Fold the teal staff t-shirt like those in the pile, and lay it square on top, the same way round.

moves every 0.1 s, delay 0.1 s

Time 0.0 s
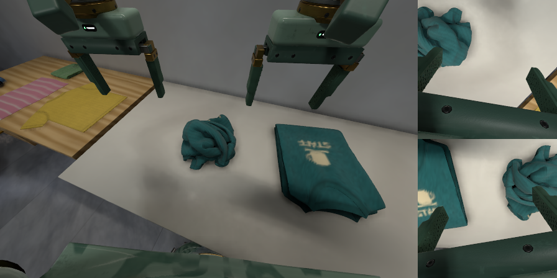C552 R534539303500600501400500508110e600494275 L460541312500600500400500508110e394500285

hold
L502505499500501500500
L506513498500502500493
L511524498500504500500
R500499499 L516534497500505500492
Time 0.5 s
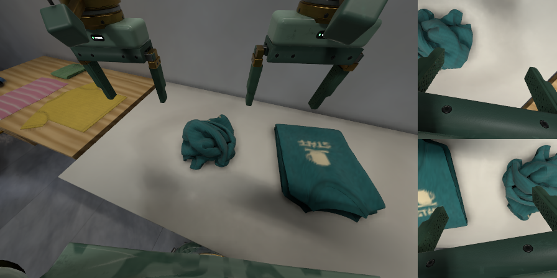C552 R534539303500600501400500508110e600494275 L462545311500600500401500511103e394502286

L518540496500506500500
L519540496500506500495
L519540497501506500500
L519540497501506500495
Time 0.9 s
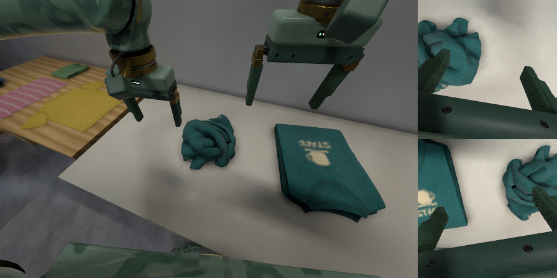C552 R534539303500600501400500508110e600494275 L470562310499600499402499519092e398510293

L518540496500506499500e513529516
L518541496500506499495
L518541497500506500500
L519540497501507500500
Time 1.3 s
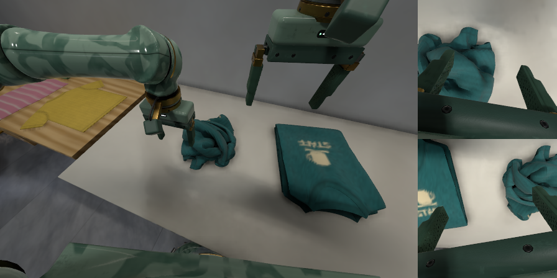C552 R534539303500600501400500508110e600493275 L478580309499600499404499528082e405521300

L516535497501506499500
L512527497500504499500
L507516498
L503506499501501500497
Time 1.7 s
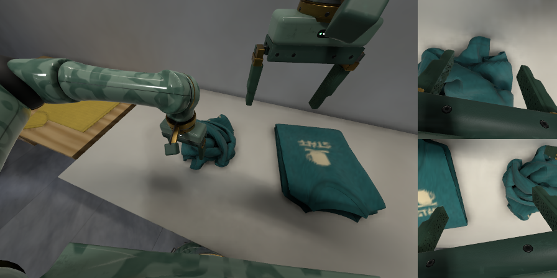C552 R534539303500600501400500508110e600493275 L484594308500600499406500535082e411531305

hold
L499500500500500500500
hold
hold
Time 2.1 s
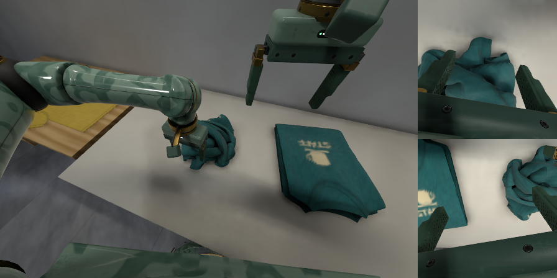C552 R534539303500600501400500508110e600493275 L484595308500600500407500536079e412532305

L500499499
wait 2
L501500500
L502505500
L502512500500499500500
L503520501500498500500
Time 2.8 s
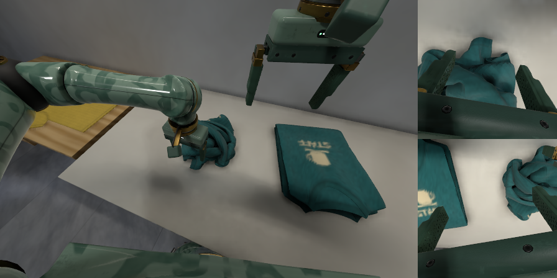C552 R534539303500600501400500508110e600493275 L485595308500600500407500536079e413533305

L505525502500497500497e505521501
L505528502500497500500
L504528502501498500500
L502528502501499500500
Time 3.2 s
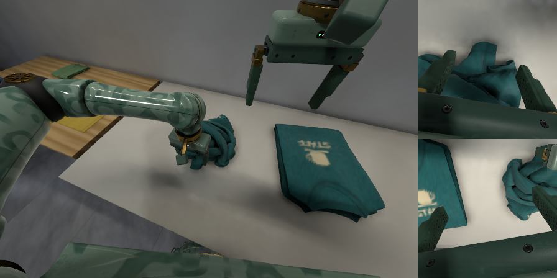C552 R534540303500600501400500508110e600494275 L487606309499600499405500532079e415541306

L502527502
L501522501
L501515501
L500508500
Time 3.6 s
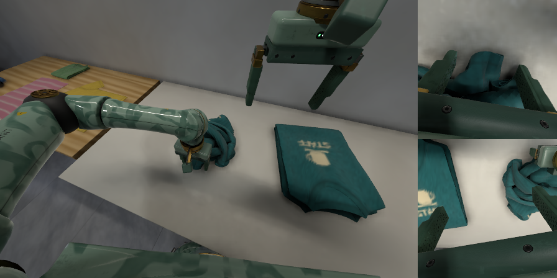C552 R534540303500600501400500508110e600494275 L488618310499600500405499531076e417549305

hold
L500502500
hold
L500502500500499499485
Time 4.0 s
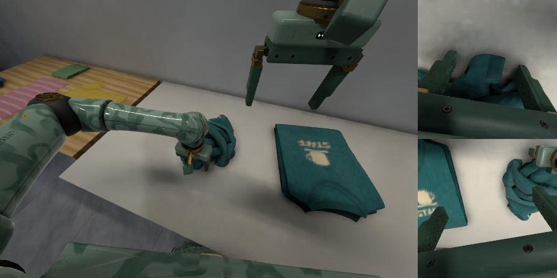C552 R534540303500600501400500508110e600494275 L488619310499600500405499531076e417550306

hold
hold
hold
L500501499499500500485
hold
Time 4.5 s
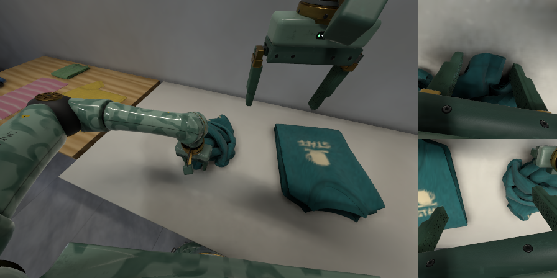C552 R534540303500600501400500508110e600494275 L488619310499600501405499530061e417550306

L500502499499500499497
hold
hold
L500502499500500500490
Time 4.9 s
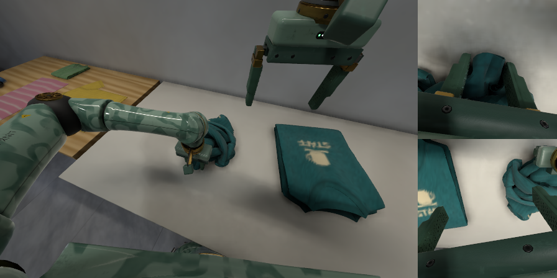C552 R534540303500600501400500508110e600494275 L488619310499600500405499530043e417550306

L500502499500500500490
L500502499499500499497
hold
hold
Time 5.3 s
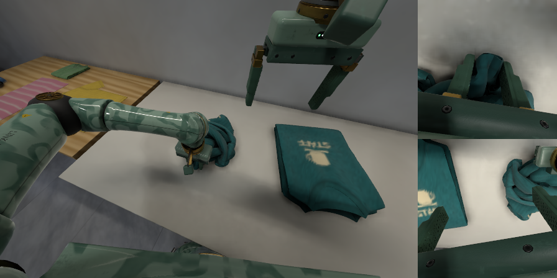C552 R534540303500600501400500508110e600494275 L488619310499600501405499530031e417550306

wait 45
L500502499499500500490
L500502499499500500490
L500502499499500499490
hold
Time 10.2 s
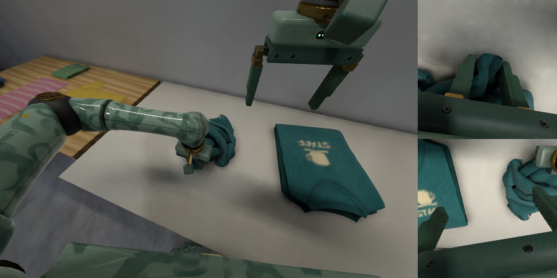C552 R534540303500600501400500508110e600494275 L488619310499600500405499530031e417550306

hold
hold
L500502499500500500493
hold
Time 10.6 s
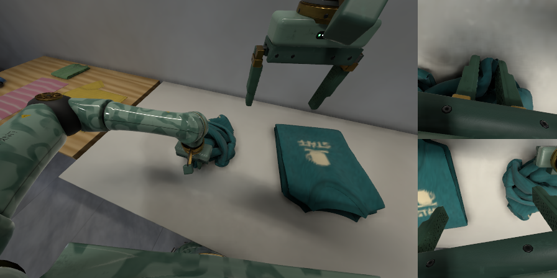C552 R534540303500600501400500508110e600494275 L488619310499600500405499530021e417550306

hold
L499502499499500499497
hold
hold
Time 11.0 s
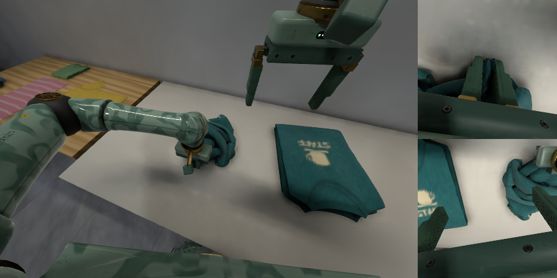C552 R534540303500600501400500508110e600494275 L488619310499600501405499530013e417550306

hold
L500502499499500500493
L500502499499500500493
hold
hold
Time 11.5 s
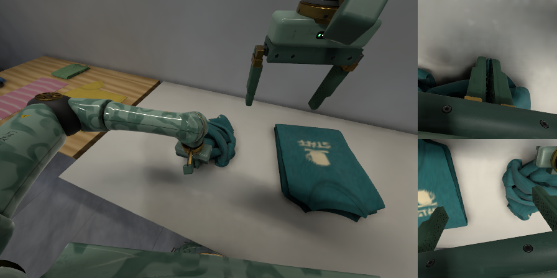C552 R534540303500600501400500508110e600494275 L488619310499600500405499531005e417550306

hold
L500502499500500500490
hold
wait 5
L499492501
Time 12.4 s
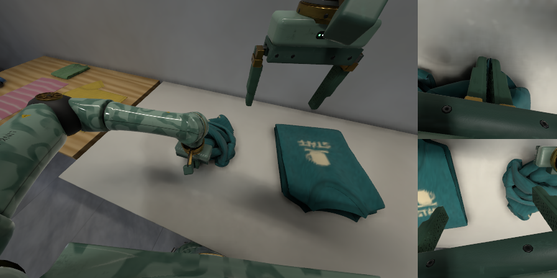C552 R534540303500600501400500508110e600494275 L488619310499600501405499531005e417550306

L499481504500501499500
L498469507502502499500
L498460508503502499500
L498456509502501499500
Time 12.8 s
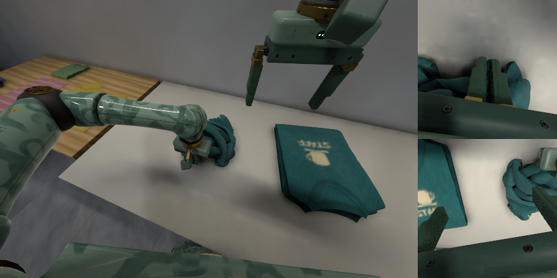C552 R534540303500600501400500508110e600494275 L487612312500600502405500532005e415545306

L498455510502501499500
L499455510503502499500e496475499
L500455509503502499500
L500456509504502498500
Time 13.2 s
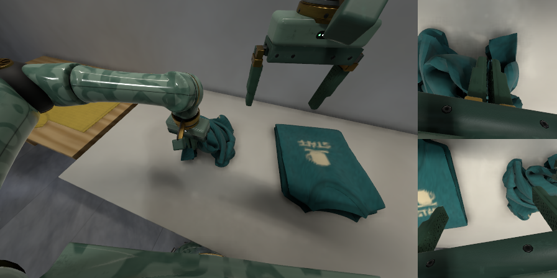C552 R534539303500600501400500508110e600494275 L486592316502600506406500534005e413532305

L500455509505502497500
L501456509506503496500
L502456510507503496500
L502455510508503496500
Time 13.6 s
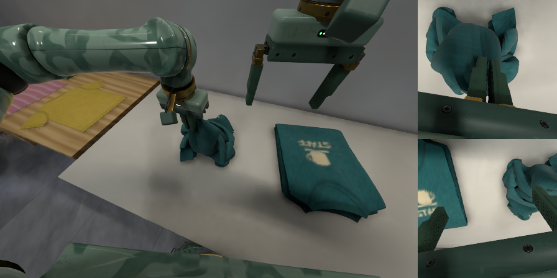C552 R534539303500600501400500508110e600493275 L487573320506599513407501537005e411521303

L502455510508503495500
L501455509508503495500e496486494
L501455509508503495500
L502455510508503495500
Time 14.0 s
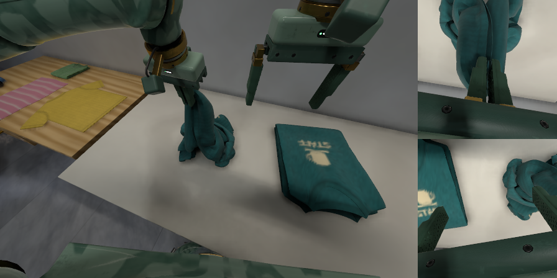C552 R534539303500600501400500508110e600493275 L487554324514596524409503542005e408513300

L502455509508502495500
L502454509508502495500
L501454509508503495500
L502455508508503495500
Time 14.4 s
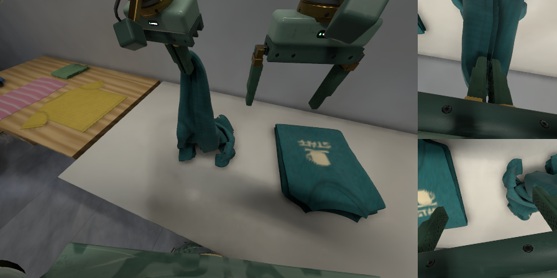C552 R534539303500600501400500508110e600493275 L488534329522591535411504545005e408506297

L502455509509503495500
L502454509509503495500
L501454508508503495500
L501455508508503495500e506491498
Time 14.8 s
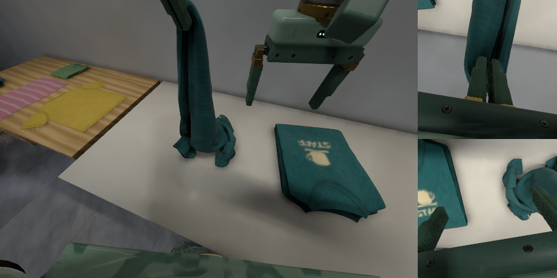C552 R534539303500600501400500508110e600493275 L489515333530585544413504550005e408500295

L502455508509503495500e508492499
L502455508509503495500
L502454508508502495500
L501453508508502495500
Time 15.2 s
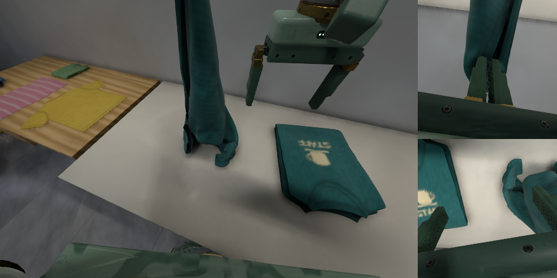C552 R534539303500600501400500508110e600493275 L490495336538577552416504554005e412496293

L502453507509503495500
L502454507509503495500
L501454507509503495500
L501454507509503495500
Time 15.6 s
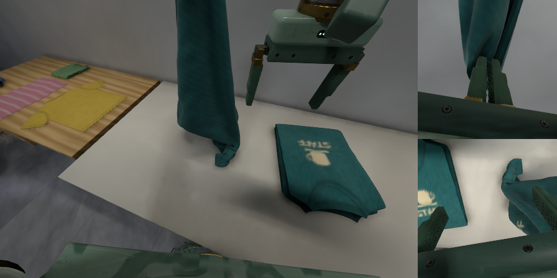C552 R534539303500600501400500508110e600493275 L490475340545567559419504558005e417490291

L502453506509502494500
L502453506509502494500
L501454506509503495500
L501453506509503495500
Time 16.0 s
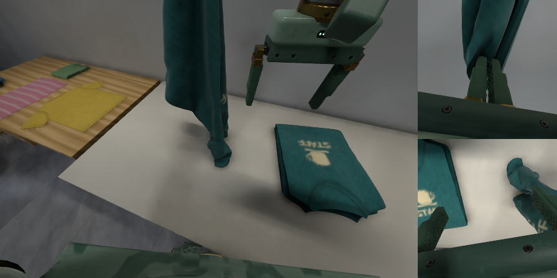C552 R534539303500600501400500508110e600493275 L491455343552556564421502562005e425483288

L502454506509502495500
L502462505507501496500
L501472503506501497500
L500485501
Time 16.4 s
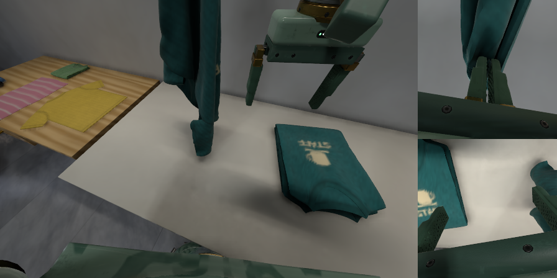C552 R534539303500600501400500508110e600493275 L492437346558546567424500565005e438475281

hold
hold
hold
hold
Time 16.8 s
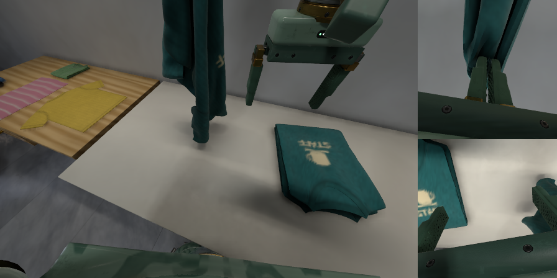C552 R534539303500600501400500508110e600493275 L492433347559543569424499565005e441473278

hold
L500499498
hold
hold
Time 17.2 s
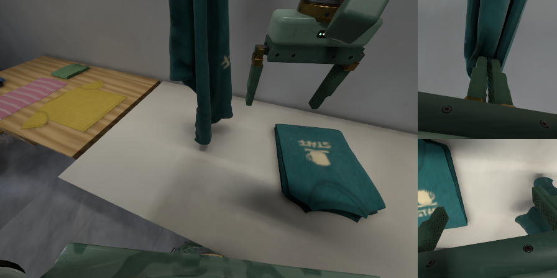C552 R534539303500600501400500508110e600493275 L492433346559543569424499565005e441473278

hold
hold
hold
hold
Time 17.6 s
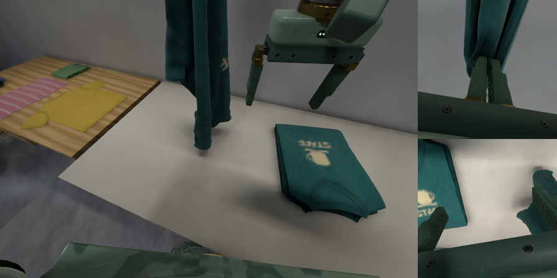C552 R534539303500600501400500508110e600493275 L492433346559543569424499565005e441473278

hold
hold
hold
hold
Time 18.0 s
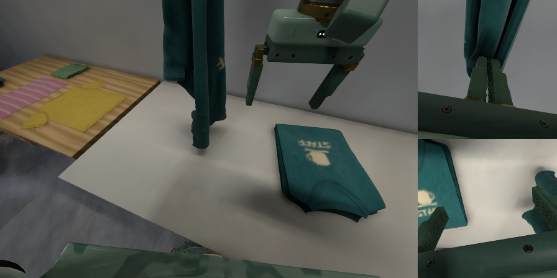C552 R534539303500600501400500508110e600493275 L492433346559543569424499565005e441473278

hold
hold
hold
hold
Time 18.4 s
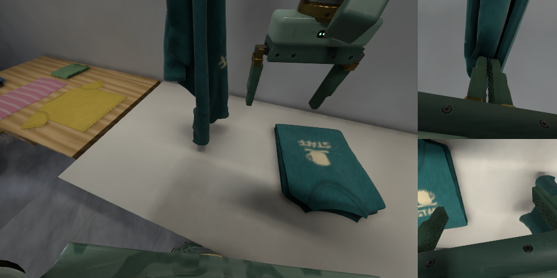C552 R534539303500600501400500508110e600493275 L492433346559543569424499565005e441473278

hold
hold
hold
hold
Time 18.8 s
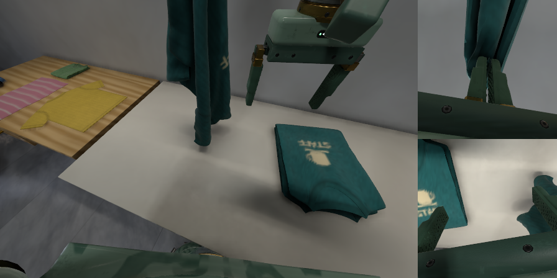C552 R534539303500600501400500508110e600493275 L492433346559543569424499565005e441473278

hold
hold
hold
hold
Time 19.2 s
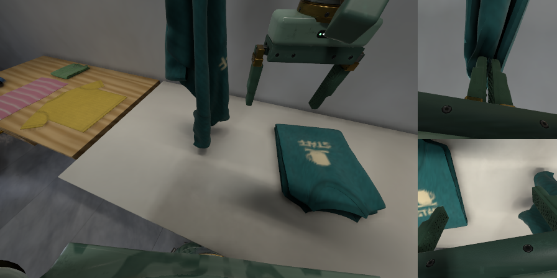C552 R534539303500600501400500508110e600493275 L492433346559543569424499565005e441473278

hold
hold
hold
hold
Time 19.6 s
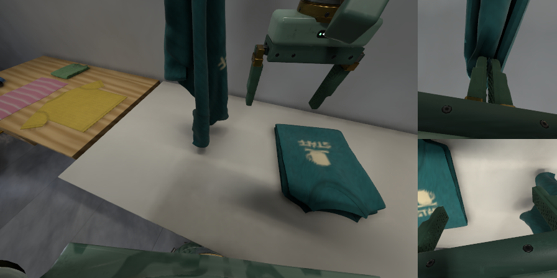C552 R534539303500600501400500508110e600493275 L492433346559543569424499565005e441473278

hold
hold
hold
hold
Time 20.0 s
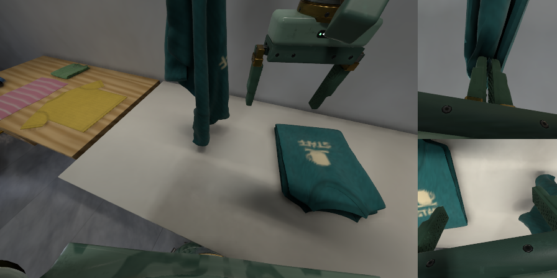C552 R534539303500600501400500508110e600493275 L492433346559543569424499565005e441473278

hold
hold
hold
hold
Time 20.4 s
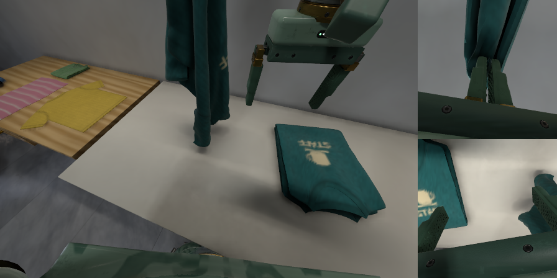C552 R534539303500600501400500508110e600493275 L492433346559543569424499565005e441473278

hold
hold
hold
R499500500503498501500
R497501501505497502496
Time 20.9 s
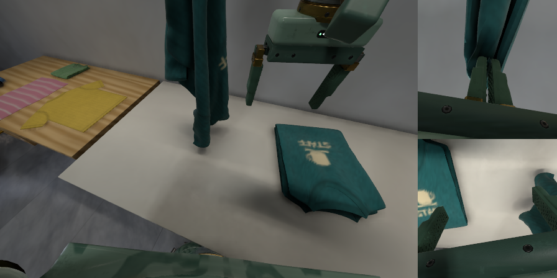C552 R534539303500600501400500508110e600493275 L492433346559543569424499565005e441473278

R496502501508495504500
R495502502511493505497
R495503503512492505500
R495502503511493506500
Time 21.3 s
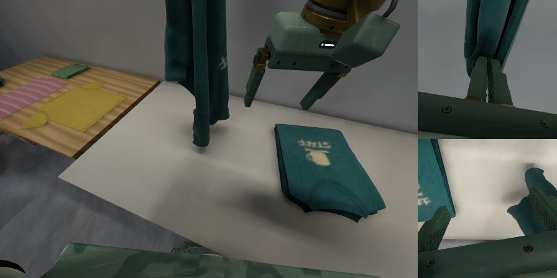C552 R532540304494599514400494499103e603495274 L492433346559543569424499565005e441473278

R494502503511493506500
R494502502512492505495
R494502502512492505500
R494501502511493506500
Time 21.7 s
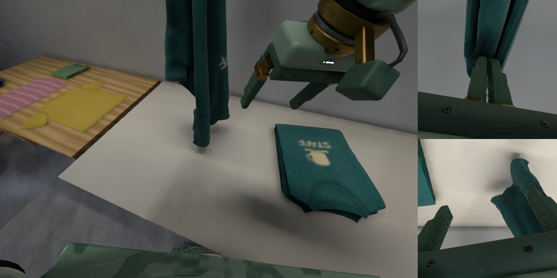C552 R529542305483594530402487485098e608499272 L492433346559543569424500565005e441473278

R495502502511493506500
R495502502512492505495
R494501502512492505500
R494501501511493506497
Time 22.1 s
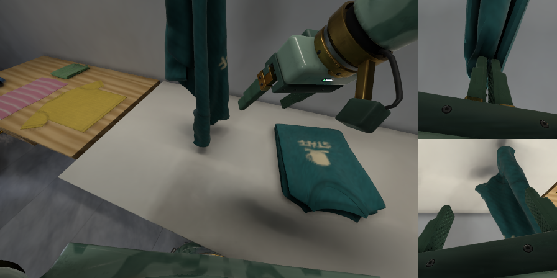C552 R527543307472586543406483472093e613503270 L492433346559543569424499565005e441473278

R494501501511493506500
R494501502512492505497
R494501502512492505500
R494501501511493506500
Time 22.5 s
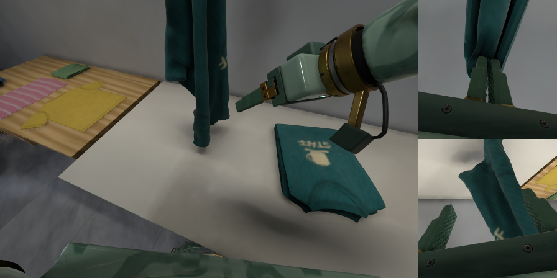C552 R524543308460575553411482458087e617509268 L492433346559543569424499565005e441473278

R494501501511493506500
R495500501510494504495
R497499502506496503500
hold
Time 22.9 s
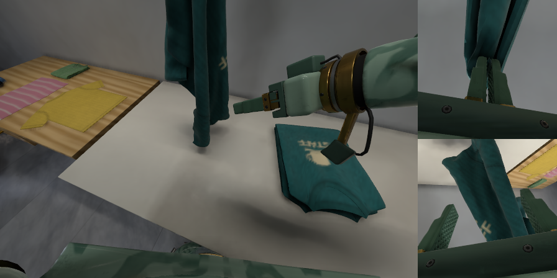C552 R522543308450563559417483447082e621515266 L492433346559543569424499565005e441473278

R500499500501499500500
hold
R500500499500500500500
hold
R500499500 L500499499
R500494500498502503500
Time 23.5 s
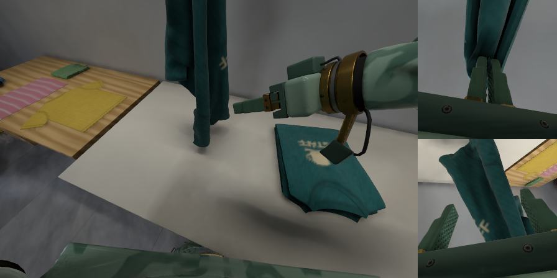C552 R522543309448562559418483446082e622516266 L492433346559543569424499565005e441473278

R501487500496504506500
R502481501494507509500
R502476502492509511500
R501474502492509512500
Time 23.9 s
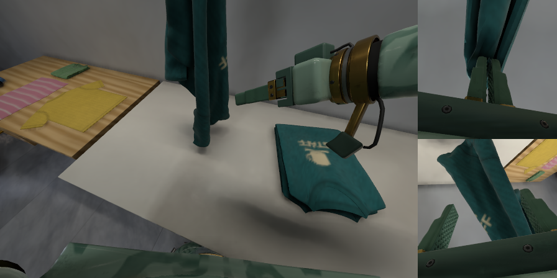C552 R523539309447561559416473452082e622515265 L492433346559543569424499565005e441473278

R501473503492509513500
R502473504491510513500
R502474504491510512500
R501474504492509512500
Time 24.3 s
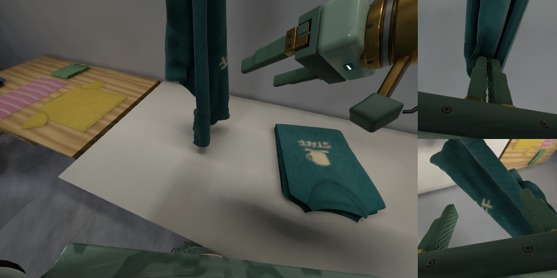C552 R523527311444558559418452469082e622514264 L492433346559543569424499565005e441473278

R500473504492509513503e499493498
R501473504492509513500
R501474504492509512500
R500474505492510512500
